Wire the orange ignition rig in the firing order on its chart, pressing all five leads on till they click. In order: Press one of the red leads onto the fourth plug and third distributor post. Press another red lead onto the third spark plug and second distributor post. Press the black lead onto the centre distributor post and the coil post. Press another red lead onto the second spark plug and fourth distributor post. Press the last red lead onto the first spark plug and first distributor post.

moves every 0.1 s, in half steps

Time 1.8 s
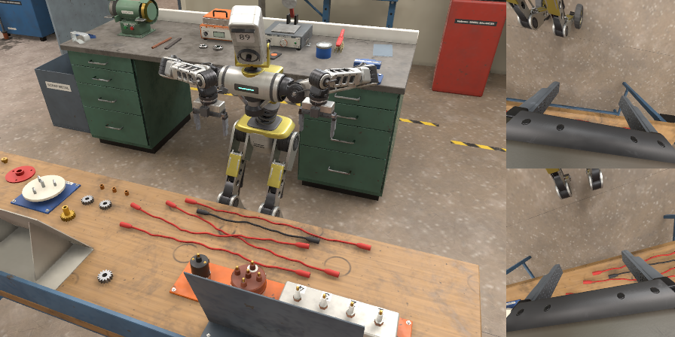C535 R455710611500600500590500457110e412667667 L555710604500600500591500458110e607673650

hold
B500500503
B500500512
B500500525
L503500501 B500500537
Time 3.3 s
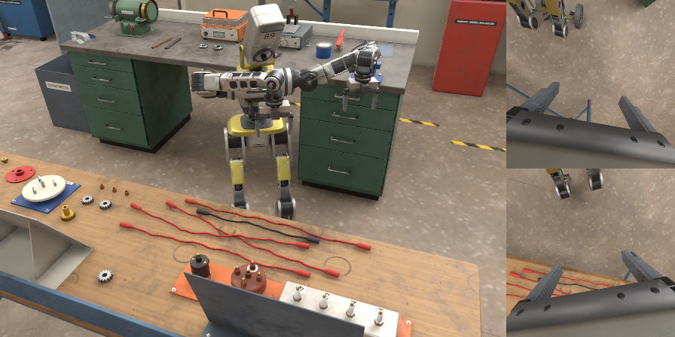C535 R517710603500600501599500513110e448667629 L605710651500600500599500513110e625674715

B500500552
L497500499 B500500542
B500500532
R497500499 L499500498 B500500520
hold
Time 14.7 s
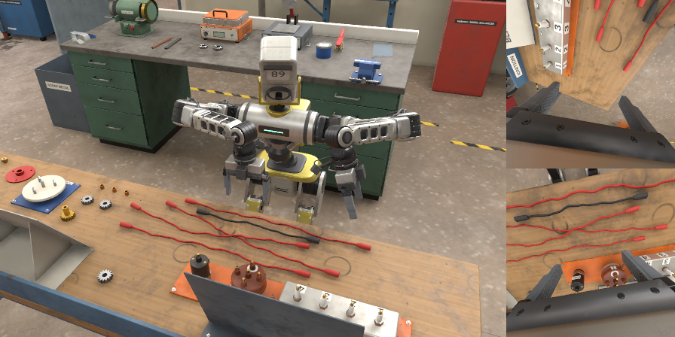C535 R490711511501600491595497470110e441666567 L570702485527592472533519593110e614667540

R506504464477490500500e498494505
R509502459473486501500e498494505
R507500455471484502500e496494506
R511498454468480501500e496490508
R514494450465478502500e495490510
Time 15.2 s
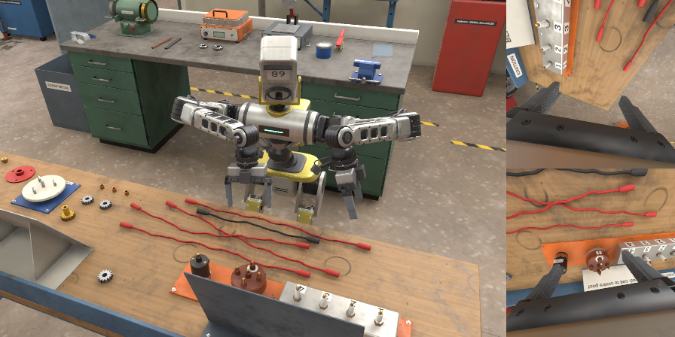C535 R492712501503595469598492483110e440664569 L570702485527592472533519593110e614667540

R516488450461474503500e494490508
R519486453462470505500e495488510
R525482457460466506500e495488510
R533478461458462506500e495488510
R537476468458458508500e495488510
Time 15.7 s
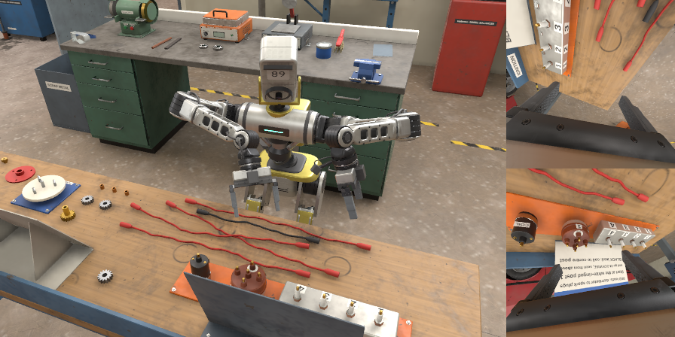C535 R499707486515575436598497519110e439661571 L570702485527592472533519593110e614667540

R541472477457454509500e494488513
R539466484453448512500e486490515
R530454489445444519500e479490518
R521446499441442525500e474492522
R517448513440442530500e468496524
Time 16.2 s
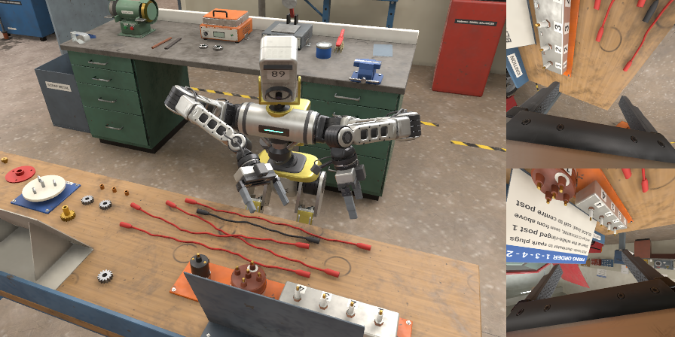C535 R508697483543544421575531558110e435658576 L570702485527592472533519593110e614667540

R519458529442440533500e466500523
R519472546445440536500e466502523
R515488560448438540500
R511506573451438543500
R507522585456436543500
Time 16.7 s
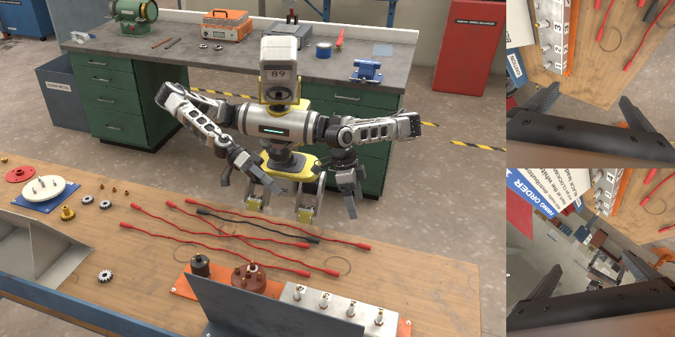C535 R512691497574527438517581556110e425658583 L570702485527592472533519593110e614667540

R495540595461434546500e470504528
R484556599464434547500
R468570602468434547500
R456578603472434548500e472506529
R440584602478436550500e471512527
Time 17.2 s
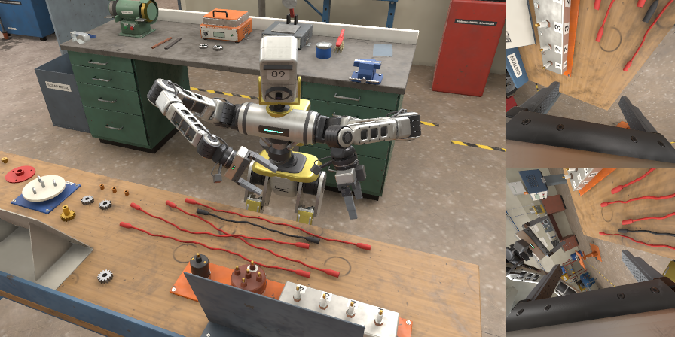C535 R506707524584549478454587516110e417659591 L570702485527592472533519593110e614667540

R426588596482438551500e473510526
R413586590486440550500e477508525
R401580586490444550500e478508527
R394572578494446549500e480508526
R389564569498448547500e483508523
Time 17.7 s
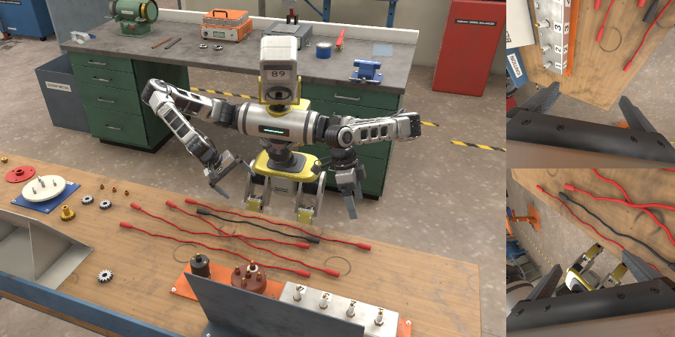C535 R481729549556582510423556469110e410662599 L570702485527592472533519593110e614667540

R386556562500452547500e485508522
R385544553501458546500e485508522
R387534546505462543500e486508522
R393524540506466540500e488508519
R400514535506470540500e489508517
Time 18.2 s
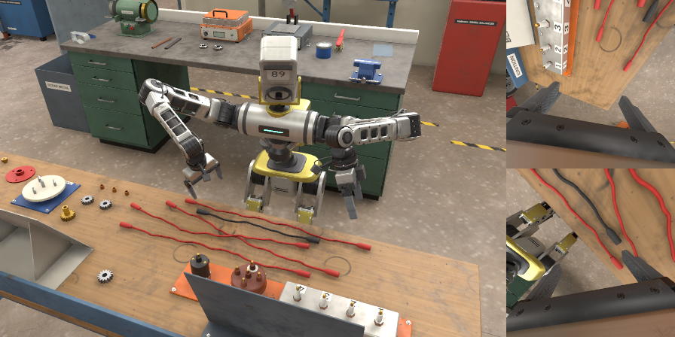C535 R453741563515596525425527440110e405665606 L570702485527592472533519593110e614667540

R409508530507474538500e491508516
R418502525508476533500e492508513
R426498520506480530500e492506513
R436494516505484526500e495506510
R446494515506488523500e494506508
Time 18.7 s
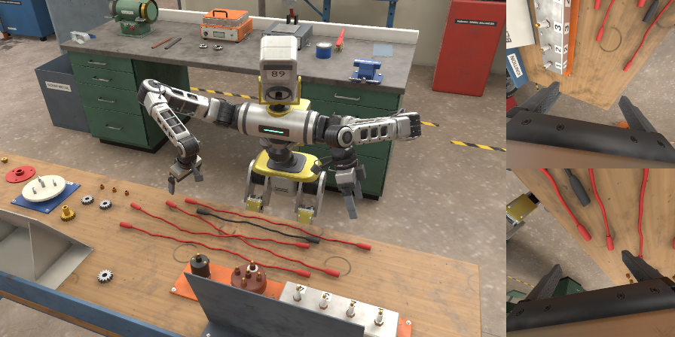C535 R427741571476592530436508424110e402667611 L570702485527592472533519593110e614667540

R455492512507490519500e498504505
R465492508505492515500e498504505
R475494507502494512500e498504505
R485496505501496510500e499502503
R492498503
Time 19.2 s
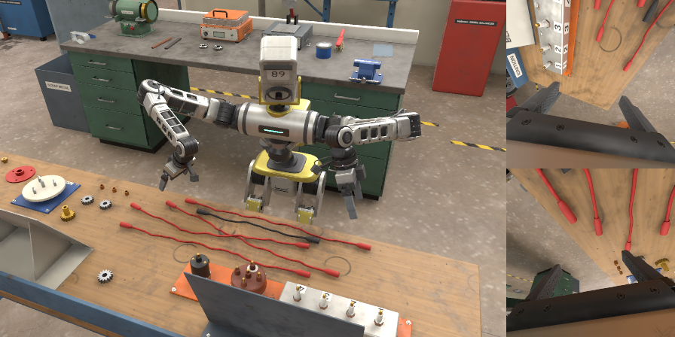C535 R419740573462587531440502420110e401669612 L570702485527592472533519593110e614667540

hold
hold
R482496498500500500460 L486520509501498497460
R466494493500500500460 L473542520502498495460e487496492
R450496490500500500460e484524521 L461558529504496492460
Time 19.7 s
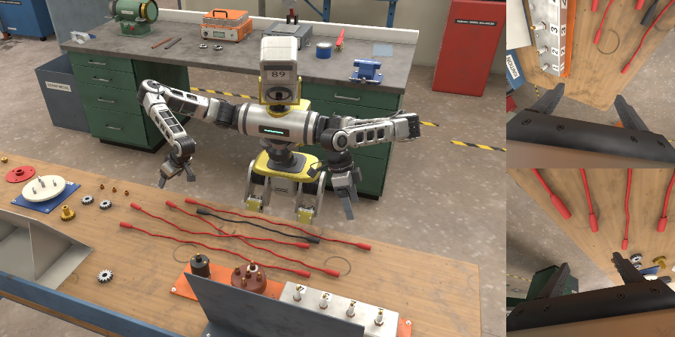C535 R416739573460586531441502419080e401670614 L568705487528592473532518593092e612667539

R442496491500498500462e481532524 L455568535506494492460
R435500491 L451574536507496491462
R432504488498500501500 L453574536506496492500
R432510488e488528515 L451574536506496492500
R435518489e489530510 L451574536507496491500
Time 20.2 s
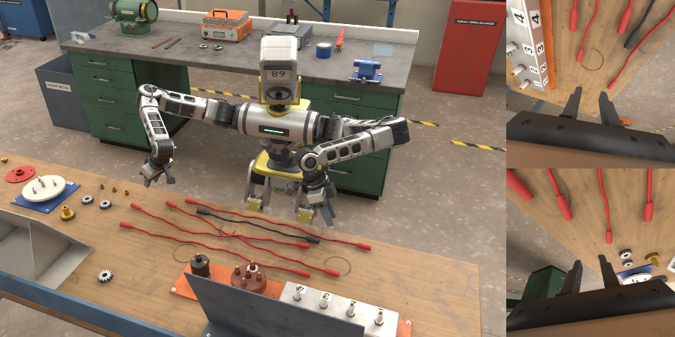C535 R397739569460587530441501419032e396677620 L554727497538590479529510595032e601668531

R437528489e491528505 L451574536506496492500
R443532488499500503500e491532503 L453572536506496492500
R452534491e492528501 L453570536506496492500
R459534493e494524500 L456564532506496492500
R473528495e496520499 L466550525504498494500
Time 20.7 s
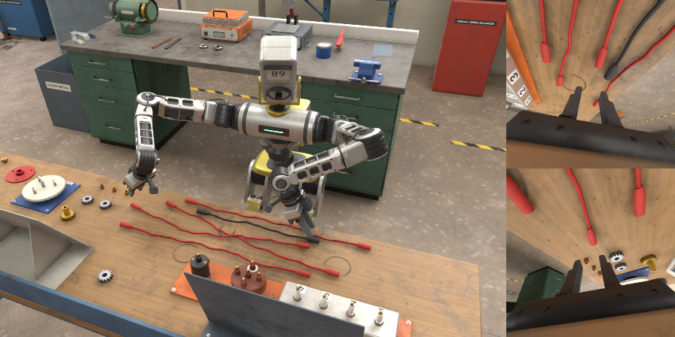C535 R382748567460586530441500419032e394685620 L541746507547587486526502597032e582673523

R484520497e497514499 L476536517503498497500
R493510498 L489518510
R497502499
hold
hold
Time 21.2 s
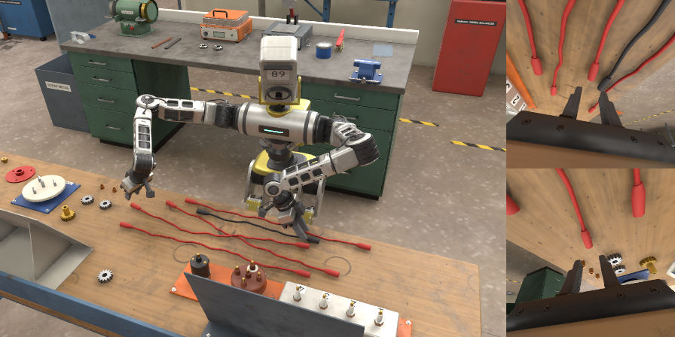C535 R380751566459586530441500419032e394687620 L537751509548587488525500597032e578676521

R500522500 L499520498500500500495
R500542500 L499542496
R499548498e496526495 L499548496
R499544498 L499542498
R500538500 L500536500
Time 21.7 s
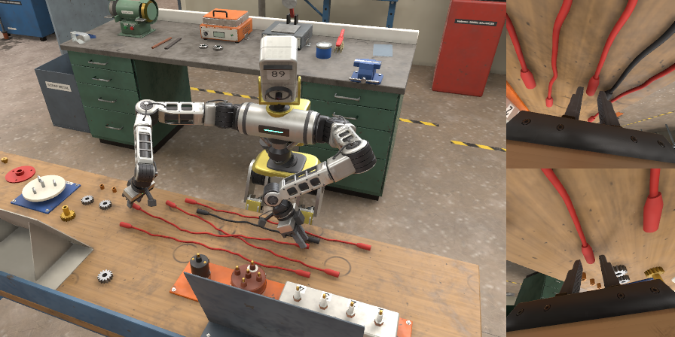C535 R379762566459586530441500419032e393691618 L537761509548587488525500597027e575681520

R500530500 L500530500
R500518500 L500518500
hold
hold
R500500500500500500468 L500500500500500500473
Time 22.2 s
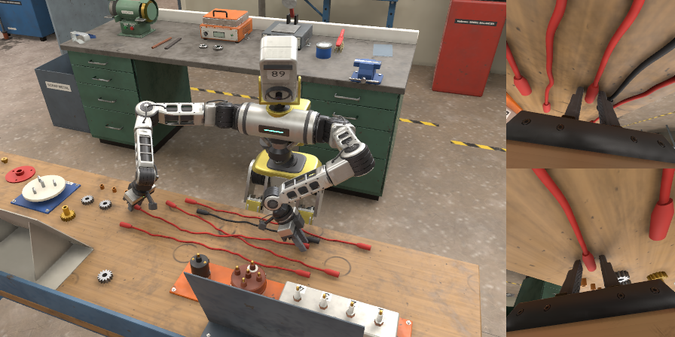C535 R379765566459586530441500419032e393692617 L537764509548587488525500597027e575683519

hold
hold
hold
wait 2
R502474499492500490500 L498474501504500511500
R503448497485500482500 L497448499505500521500
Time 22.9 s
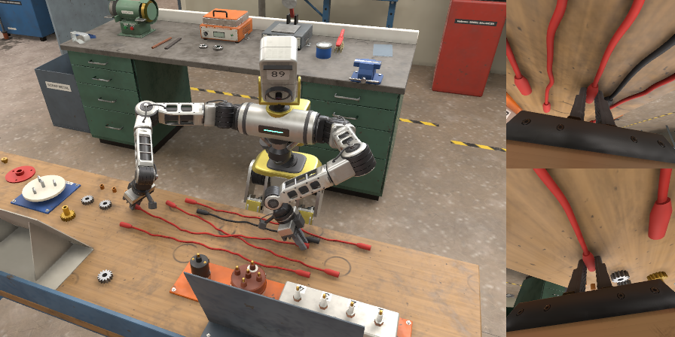C535 R379763566462588528441500419017e393692619 L537762509545588489525500597017e577682519

R510438492481500475500 L499440496506498530500
R514444486481500471500 L501446491509496533500
R516454479479500471500 L501454485511496536500
R519462476477500470500 L502462482509496537500
R521466476479500469500 L502466482507496538500e566504525
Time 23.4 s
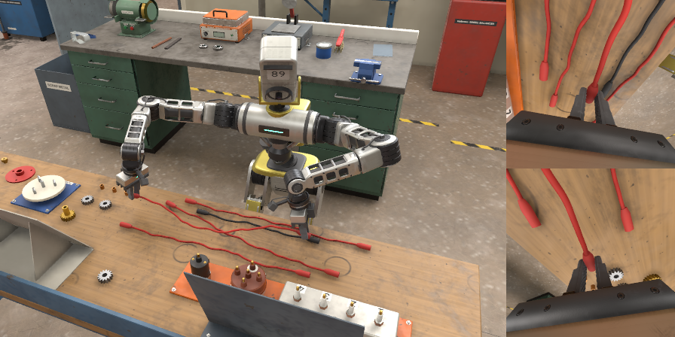C535 R383749562484598511441500419017e393692629 L537749506518598496522500597017e598679525

R519466476479500469500 L500466483508496535500
R520466474477500470500 L502464482508496535500
R520464474477500470500 L502464482507494538500
R521464476479500469500 L502464482507494538500
R522464473479500469500 L502464480506494536500
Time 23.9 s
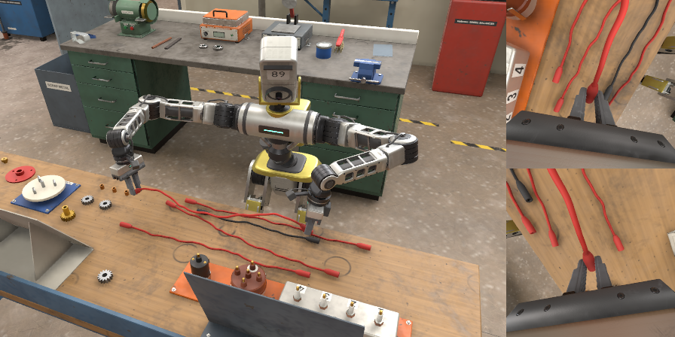C535 R389738555516598488441500419017e393693632 L538738501479598503517500599017e613683532

R527464469479504471500 L498464477506492536500
R534466465480510473500 L496464476506490536500
R542470457479516476500e501494502 L494468470504484535500
R550474450479520478500 L491472467502480531500
R555478446481524481500 L489478468501480527500
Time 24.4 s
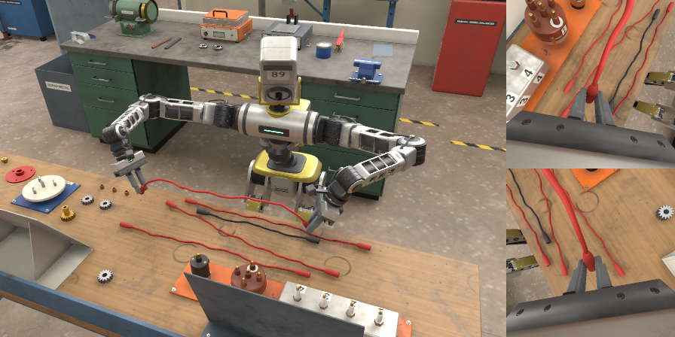C535 R400729544536587466432500426017e393692632 L536729493448586502505500600017e621689537

R558480443481528483500 L487482470500482523500
R560480441481530483500 L491482474499482522500
R560480441479530484500 L491482474498482520500
R558480441478530486500 L489484474498482520500
R556480442479530488500 L490484472498482520500
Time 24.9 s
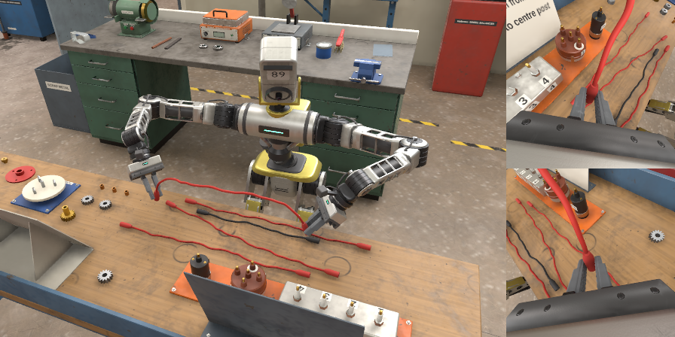C535 R416724527535573441414500448017e393692631 L533724486432573491487500599017e624691539

R557480440480528490500 L491482467497480520500e506500506
R559482439478528491500 L489482462495478523500
R561482434478530493500e506470456 L486486448493474524500
R565486431483528493500 L484492431493472522500
R571490424485526495500 L485502416493470517500
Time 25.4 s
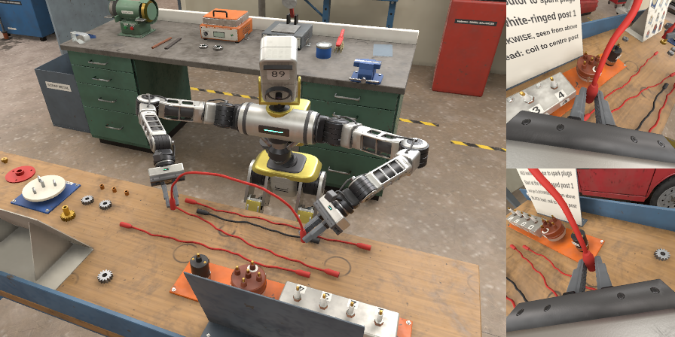C535 R433719510521558421404499473017e394686620 L530720472423557472465499594017e624692538

R572498422488524496500 L485508410494468513500
R571500420490522497500 L487512420496472508500
R569504420495520498500e546488390 L489514434497480503500
R569506420497520499500e557490391 L494512453498486501500
R569506418498518501500e566498394 L496506472498492501500
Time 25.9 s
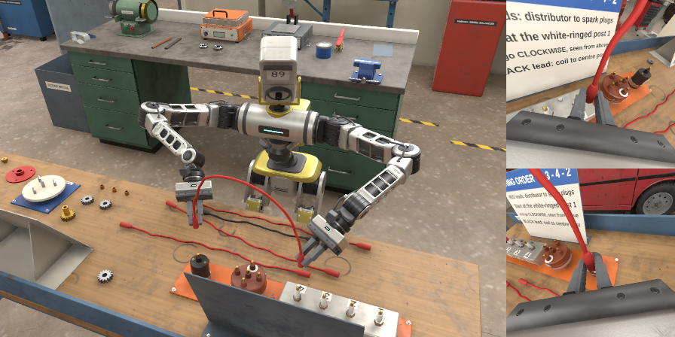C535 R454720488506552415400500493017e406681590 L527723453428551453445499584017e615692531

R569508420498518501500e573504402 L497504480498494501500
R568508421497518499500e582506409 L497506480500494500500
R568506421497518499500e591508417 L496506478500494500500
R568508421498518501500e599514425 L497504480498494501500
R566508424498518501500e608516432 L497504480498494501500
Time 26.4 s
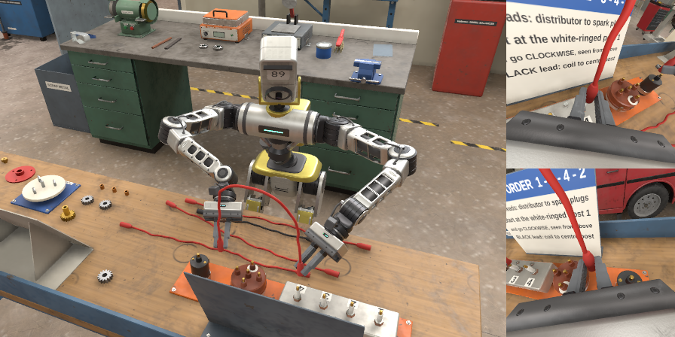C535 R474722465493551414400500509017e430683566 L526724447430550448441500580017e612692529

R561506427498518501500 L498506482500494500500
R548506443498514501500 L497504486
R532504459500510500500 L499502490500498500500
R514502478 L498500494
L499500498
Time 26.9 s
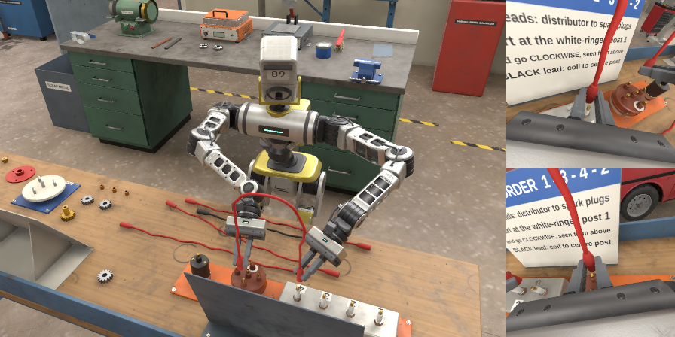C535 R486724452483550415402500519017e452688556 L525725443432550446438500578017e609692527

hold
hold
hold
hold
hold
